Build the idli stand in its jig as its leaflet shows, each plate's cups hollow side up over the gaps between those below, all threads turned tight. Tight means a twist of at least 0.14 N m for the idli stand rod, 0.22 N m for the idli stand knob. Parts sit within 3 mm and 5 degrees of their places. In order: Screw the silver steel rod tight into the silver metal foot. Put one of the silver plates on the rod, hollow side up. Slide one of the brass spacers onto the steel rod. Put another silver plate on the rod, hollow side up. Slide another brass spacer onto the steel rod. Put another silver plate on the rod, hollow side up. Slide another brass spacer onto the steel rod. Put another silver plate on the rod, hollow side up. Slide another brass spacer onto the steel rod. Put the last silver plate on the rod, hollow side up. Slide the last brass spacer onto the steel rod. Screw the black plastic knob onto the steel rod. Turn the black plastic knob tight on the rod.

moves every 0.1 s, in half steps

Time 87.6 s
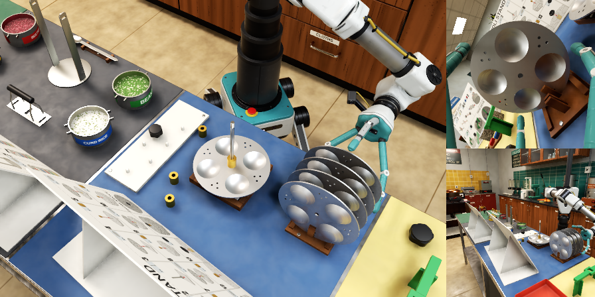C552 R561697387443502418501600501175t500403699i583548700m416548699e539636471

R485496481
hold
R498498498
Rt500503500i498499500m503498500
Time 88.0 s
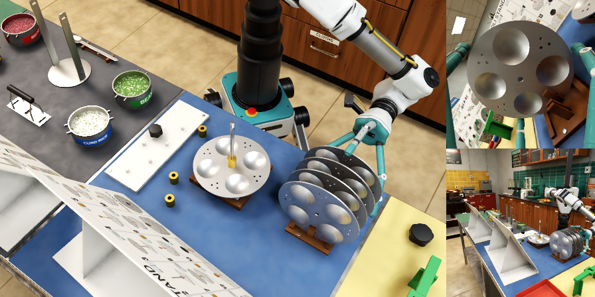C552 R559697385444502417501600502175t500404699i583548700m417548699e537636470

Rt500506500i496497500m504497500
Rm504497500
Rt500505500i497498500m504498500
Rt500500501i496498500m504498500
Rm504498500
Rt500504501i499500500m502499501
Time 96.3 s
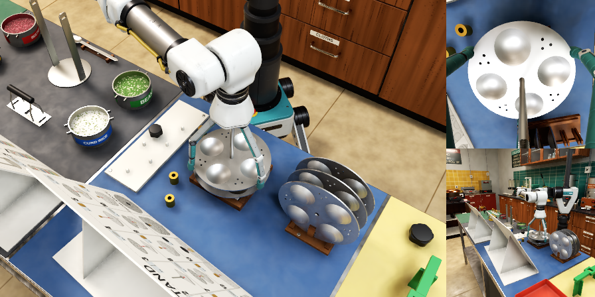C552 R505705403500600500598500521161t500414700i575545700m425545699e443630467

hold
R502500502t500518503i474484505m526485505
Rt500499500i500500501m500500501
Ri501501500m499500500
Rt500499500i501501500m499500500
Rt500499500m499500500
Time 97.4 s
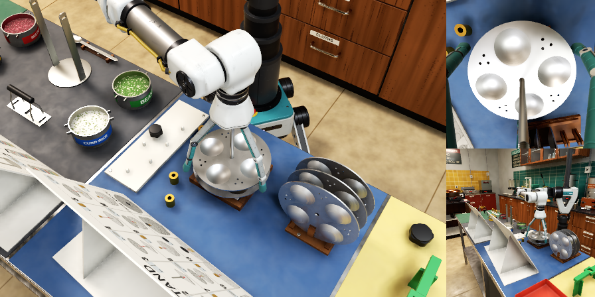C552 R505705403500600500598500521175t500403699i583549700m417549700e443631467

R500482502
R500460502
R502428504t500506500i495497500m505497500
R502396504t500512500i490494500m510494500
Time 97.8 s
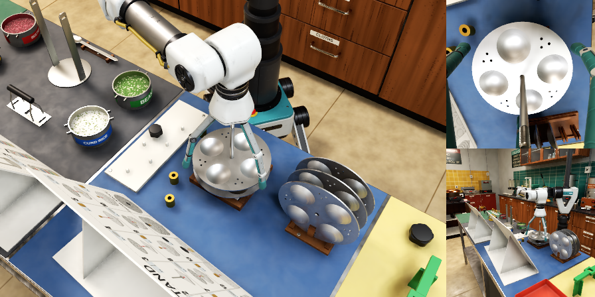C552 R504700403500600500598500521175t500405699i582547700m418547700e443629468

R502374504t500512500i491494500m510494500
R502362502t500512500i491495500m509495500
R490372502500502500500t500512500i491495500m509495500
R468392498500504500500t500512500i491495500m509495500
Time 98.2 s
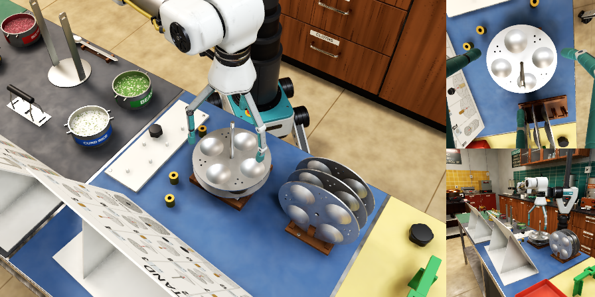C552 R504682403500600500598500521147t500421700i570540700m431540700e444621468

R436436495500506500500t500512500i491495500m509495500
R406486491500508500500t500512500i491495500m509494500
R386528489500510500500t500512500i491495500m509494500
R380554488500510502500t500512500i491494500m509494500
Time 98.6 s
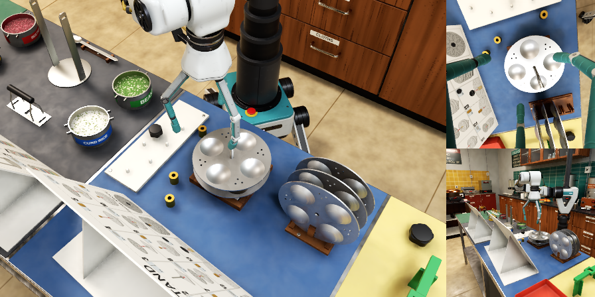C552 R494673401500600500598500518117t500438700i558533700m443533700e438620471

R390574489500510502500t500512500i491494500m510495500
R410594492500508502500t500512500i490494500m510495500e455540524
R438610495500506500500t500512500i490495500m510495500e465544518
R466618498500504500500t500512500i490494500m510494500e477544511
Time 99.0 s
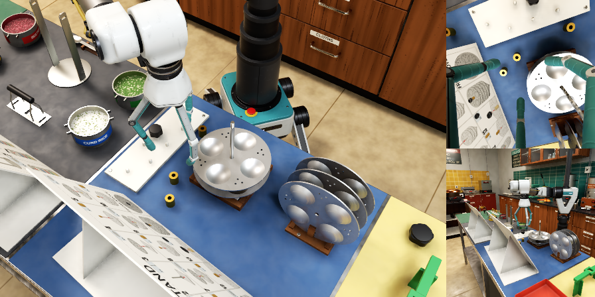C552 R475689399500600500599500512083t500457700i543525700m457525700e430626476

R486610501t500512500i490494500m510494500
R496590504t500512500i489494500m510494500
R500560504t500505500i489494500m511494500
R500530504500502500500t500505500i489494500m511494500
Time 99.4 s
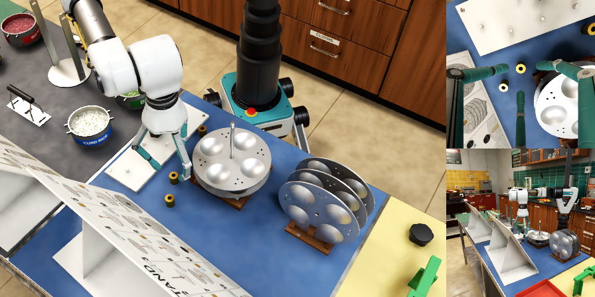C552 R473705399500600500599500511052t500471700i530517700m470517700e428631476

Rt500506499i494497499m506497499
Rt500518495i482490494m517490494
Rt500502499i497498499m503498499
Rt500494502i503501502m497501502
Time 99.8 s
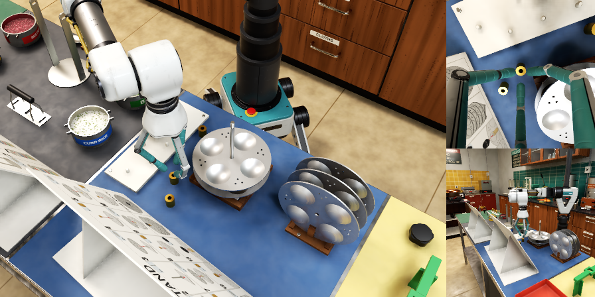C552 R473706399500600500599500510021t500484696i515509696m485509696e428632476

R502500502t500495503i504502503m496502503
R502516502t500503500i497498500m503498500
R502534504t500501500i498499500m502499500
R502544504t500502499i497498499m503498499
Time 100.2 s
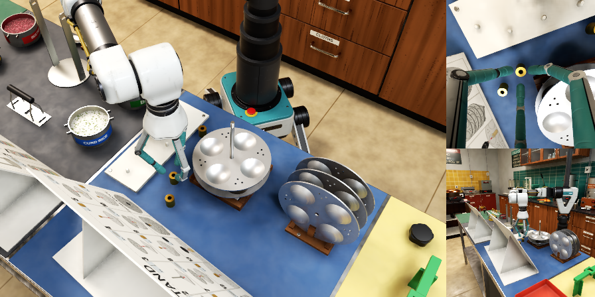C552 R473709399500600500599500510029t500479699i518510699m482510699e429633476

R502542504498500500500t500499501i501501501m499501501
R502526502
hold
hold
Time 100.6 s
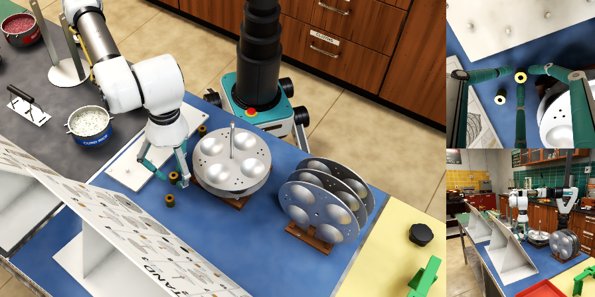C552 R473715399500600500599500510031t500478700i519511700m481511700e428635476

Rt500504500i497498500m503498500
Rt500506500i495497500m505497500
Rt500506500i495497500m505497500
Rt500506500i495497500m505497500
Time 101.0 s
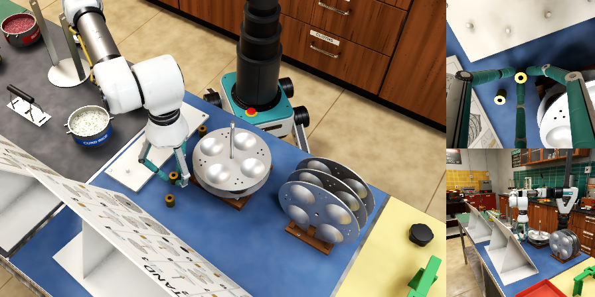C552 R473715399500600500599500510022t500483700i515509700m485509700e428635476

Rt500505498i494497498m506497498
Rt500508497i490494496m510494496
hold
hold
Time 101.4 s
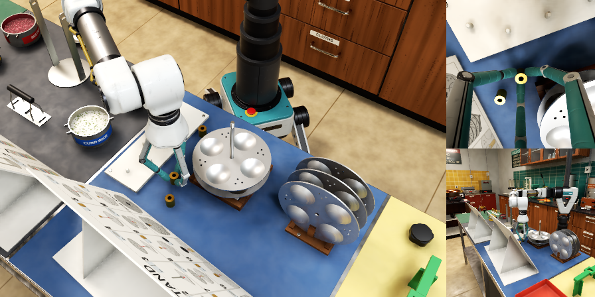C552 R473715399500600500599500510015t500487699i512507699m488507699e428635476

R502476504500490500500i490495496
R502452504500478500500m510494496
R504428504500466500500t500507498
R508414504500460500500
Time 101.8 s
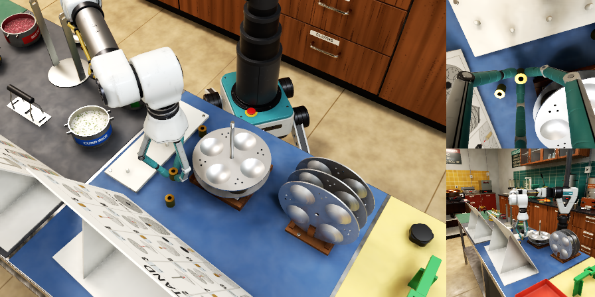C552 R473709399500600500598500520015t500487699i512507699m488507699e428633477

R518406505500456502500
R532400506500456502500
R550396508500456502500
R564394511500456500500e537456478
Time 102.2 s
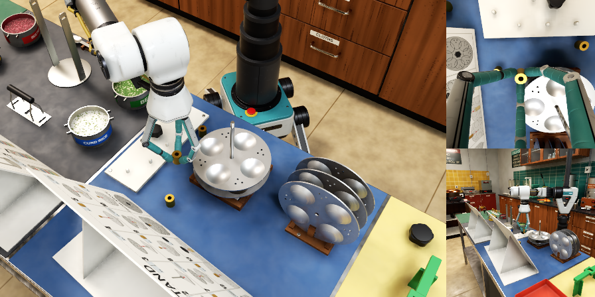C552 R477694399500600500590500543015t500487699i512507699m488507699e430628475

R575394514500456500500
R579392514500458500500
R583394514500458500500
R583394514502458500500
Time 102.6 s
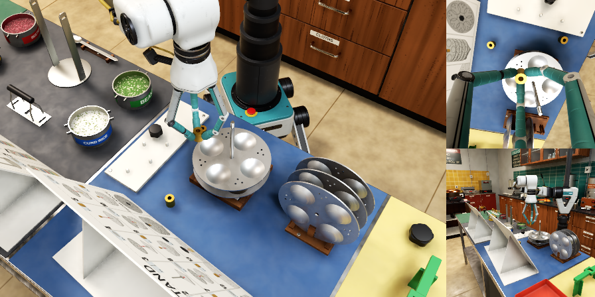C552 R490677401500600499577500564015t500487699i512507699m488507699e437620472

R581398514502460500500
R575406514500464500500
R562422511500470500500
R546442510500478500500
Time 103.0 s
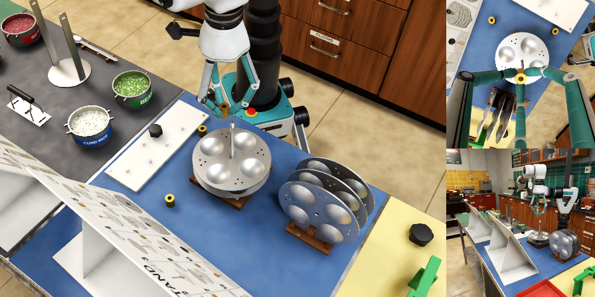C552 R502662402500600500561500579015t500487699i512507699m488507699e447613468

R528464507500486500500
hold
hold
hold
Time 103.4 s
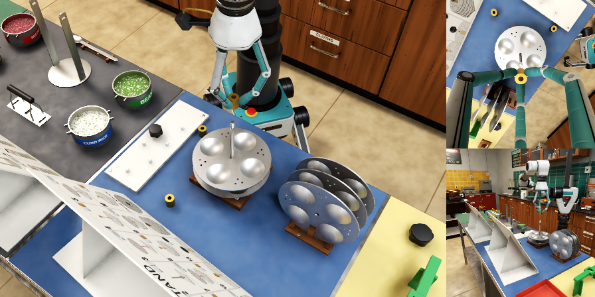C552 R505657403500600500556500583015t500487699i512507699m488507699e450611468

hold
R502516504
R500534502
R500550502
R500552502
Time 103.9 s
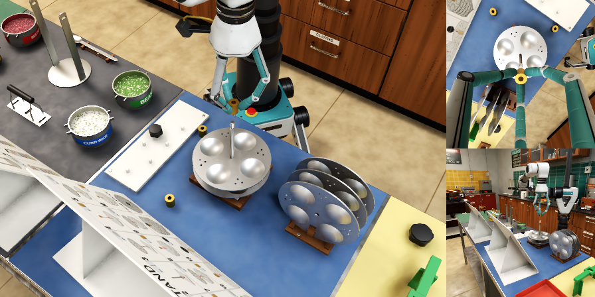C552 R505661403500600500556500583015t500487699i512507699m488507699e449614467

R502544504
R502534504
R502524504
R502522504
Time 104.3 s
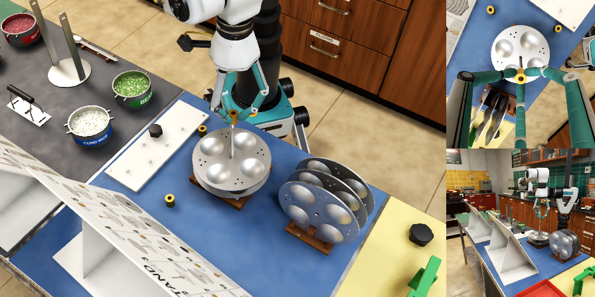C552 R505669403500600500556500583015t500487699i512507699m488507699e447617467

R502526502
R502530502
R500522502
hold
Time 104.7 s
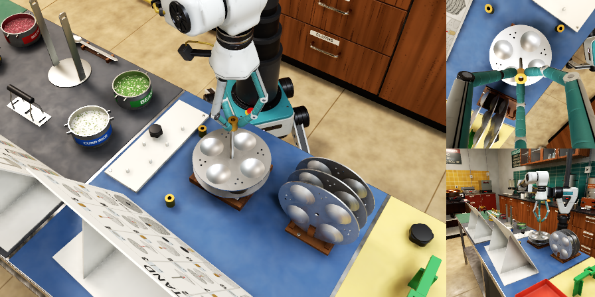C552 R505673403500600500556500583015t500487699i512507699m488507699e446619467

hold
R502498504
hold
Ri490496497m511493496
R502506502
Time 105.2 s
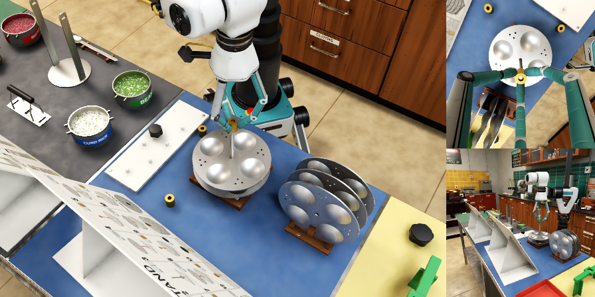C552 R505674403500600500556500583015t500487699i512507699m488507699e446619467

R502524502
R502548502e492516502
R502572502e490530500
R502584504e488536499
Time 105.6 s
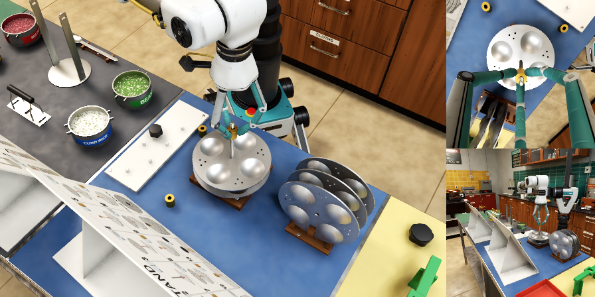C552 R505679403500600500556500583015t500487699i512507699m488507699e445621467

R502592504e490538500
R502580502t500506498i491496497m510495496e492536500
R502562504t500504499i493497498m508496497
R502542504
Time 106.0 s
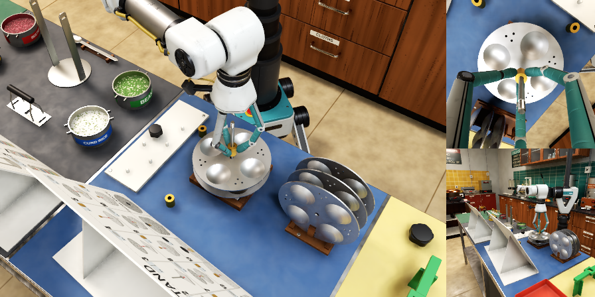C552 R505695403500600500556500583015t500486699i512507700m488507699e444627467

hold
hold
hold
hold
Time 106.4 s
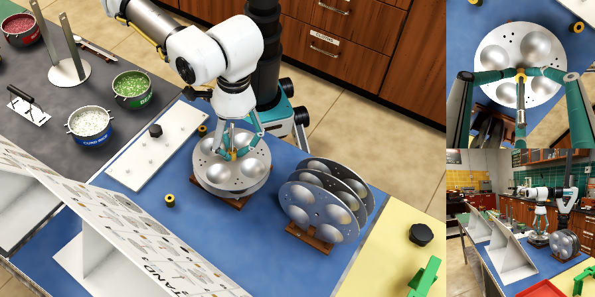C552 R505698403500600500556500583015t500486699i512507700m488507699e443628467

R500500502
Rt500504499i495497498m506497498
Rt500501499i498499499m502499499
Rt500499500i501500500m499500500
Rt500498500i501501500m499500500
Rt500498500i502501500m499501500
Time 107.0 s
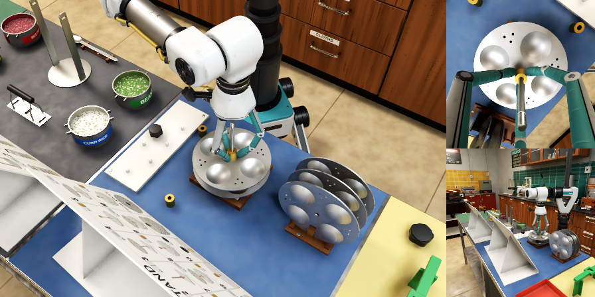C552 R505698403500600500556500583019t500484699i514508700m486507699e443628467

Rt500497500i502502500m498501500
Rt500495500i505503500m496503500
Rt500493500i506504500m493504500
hold
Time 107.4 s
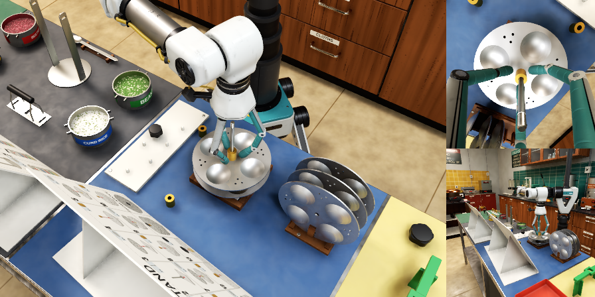C552 R505698403500600500556500583032t500477699i519512700m480511699e443628467

Rt500497500i503501500
R502492504t500497500i502501500m498501500
R502474504t500492500i507503500m494504500
R502448502t500488500i511506500m489506500
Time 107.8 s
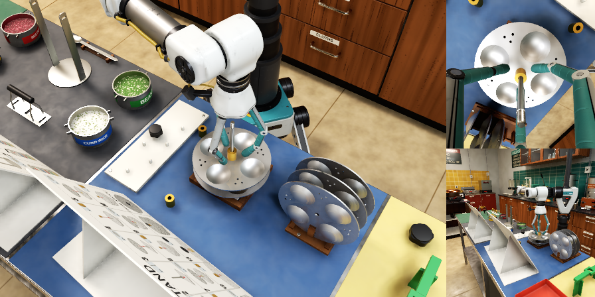C552 R505696403500600500556500583046t500470699i525515700m475514700e443628467

R502416502t500485500i514508500m486508500
R504390502t500484500i514508500m485508500
R506372504498500502500t500484500i515509500m485509500
R512370503496500504500t500484500i515509500m486509500
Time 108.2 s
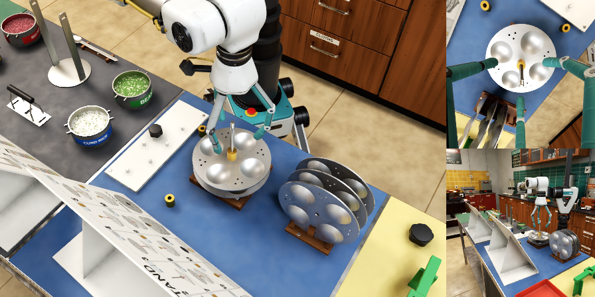C552 R505679403500600499557500582090t500448699i545526700m455526700e445622467

R542394500488500509500t500484500i515509500m486509500
R574426496477500517500t500484500i514508500m486508500
R602458493467500522500t500484500i514508500m485508500
R615476489463500526500t500484500i514508499m485508499e589456480
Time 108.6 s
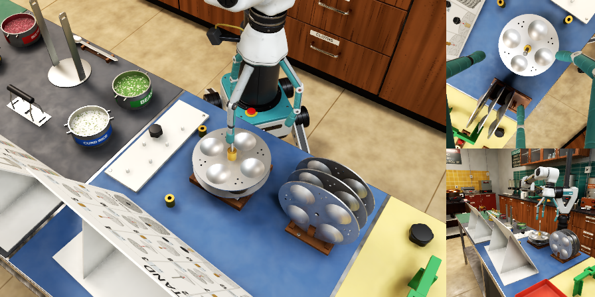C552 R516668401491599487556516581135t500426699i564537700m436537700e453614465

R619486490461500526500t500484500i514508499m485508499
R619490490461500526500t500484500i514508500m486508500
R619492490461500526500t500486500i512507500m488507500
R619492490459500526500i507504500
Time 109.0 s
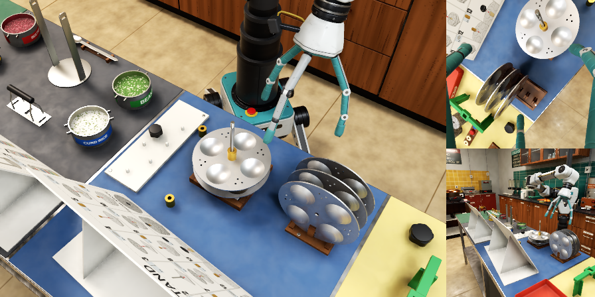C552 R535666397476591466551542575175t500404699i582548699m417547699e471607463

R617494490459500526500
R615496489461498526500
R605504491461498526500
R593512490461500526500
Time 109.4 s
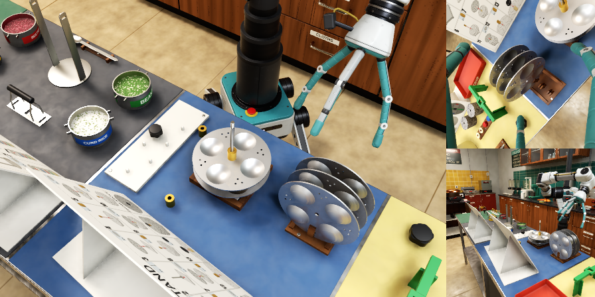C552 R552665393463577447543564563175t500403699i584548699m416548699e492604462

R575526490461500526500
R559536489461500526500
R543548488459498526500
R529558489459498526500
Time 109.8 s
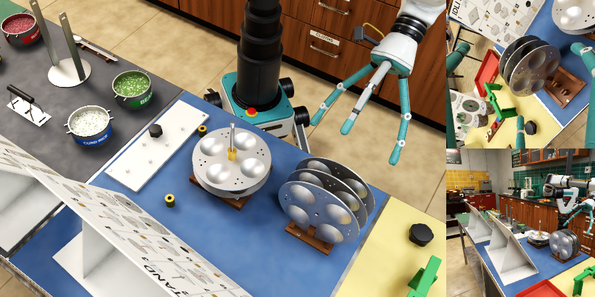C552 R560670390453557432532582547175t500403699i584548699m416548699e510607464

R514568491459498526500
R506576490461500526500
R498580490461500526500
R494582490461500526500
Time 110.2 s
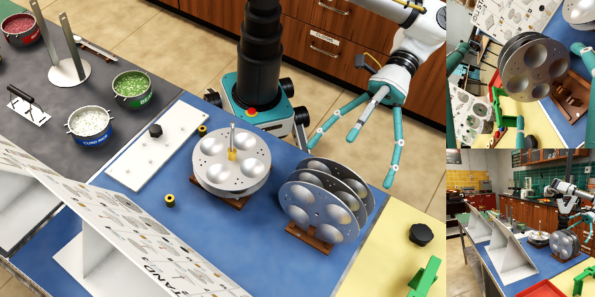C552 R561680387447536423520593530175t500403699i584548699m416548699e521616465

R493584488461498528500
R490584490461498526500
R492574490465500524500
R494562492471500519500
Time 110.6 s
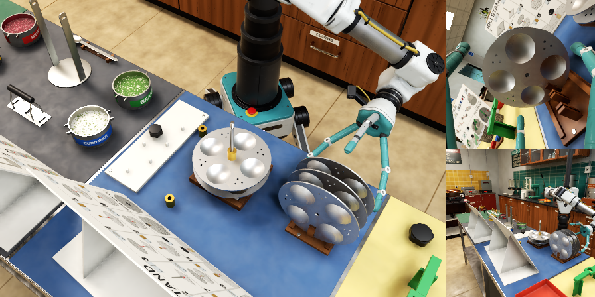C552 R559693384443508418504600506175t500403699i584548699m416548699e531631467

R496538496481500513500
hold
hold
hold
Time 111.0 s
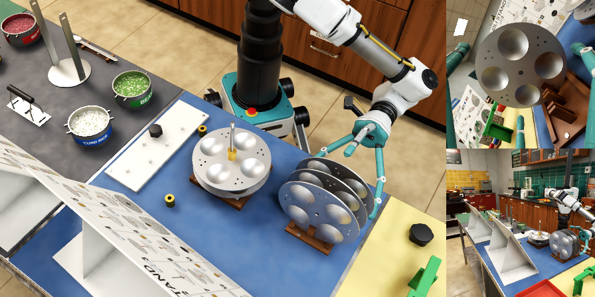C552 R558697383443500418500600500175t500403699i584548699m416548699e535639469

hold
hold
R492498490
R483498477502498498500
R477498471
